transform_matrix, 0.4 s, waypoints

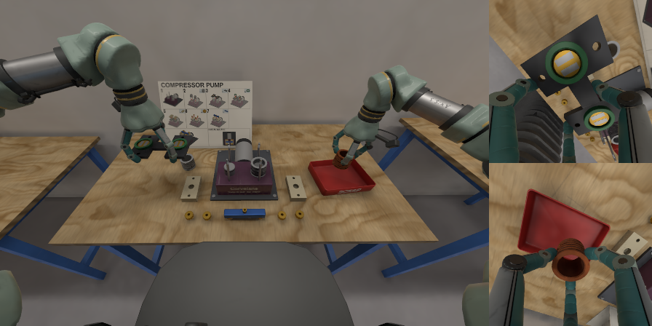R 536 -358 132, 0 1 -100, -1 100 1, 48, tips 0 -32 146, 28 16 146, -28 16 146. L 470 249 214, 0 0 -100, 100 1 0, 92, tips 0 45 150, 49 -32 147, -48 -33 148. Base. Head 0 45. Camera 108 -1 529, 70 0 -71, 0 -100 0
right matrix: -1.000 -0.008 0.002 0.536 -0.008 1.000 0.007 -0.358 -0.002 0.007 -1.000 0.132; gripper: 0.048; thumb: 0.000 -0.032 0.146; index: 0.028 0.016 0.146; middle: -0.028 0.016 0.146
left matrix: -0.011 1.000 -0.001 0.470 1.000 0.011 -0.001 0.249 -0.001 -0.001 -1.000 0.214; gripper: 0.092; thumb: 0.000 0.045 0.150; index: 0.049 -0.032 0.147; middle: -0.048 -0.033 0.148
base: 0.000 0.000 0.000
head: 0.001 0.787

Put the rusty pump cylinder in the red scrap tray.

right matrix: -1.000 -0.008 0.004 0.538 -0.008 1.000 0.001 -0.384 -0.004 0.001 -1.000 0.101; gripper: 0.033; thumb: 0.000 -0.016 0.140; index: 0.009 0.005 0.137; middle: -0.007 0.005 0.138
left matrix: -0.011 1.000 0.002 0.470 1.000 0.011 -0.001 0.249 -0.001 0.002 -1.000 0.216; gripper: 0.077; thumb: 0.000 0.028 0.147; index: 0.048 -0.025 0.147; middle: -0.044 -0.022 0.149
head: 0.003 0.785
